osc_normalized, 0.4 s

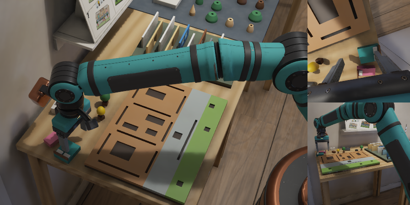R 943 80 812, 0 0 -100, 42 91 0, 78. Camera 702 811 1830, 2 -66 -75, -99 -9 5

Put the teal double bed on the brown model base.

[0.061, 0.066, 0.014, 0.000, 0.000, 0.000, -0.42]
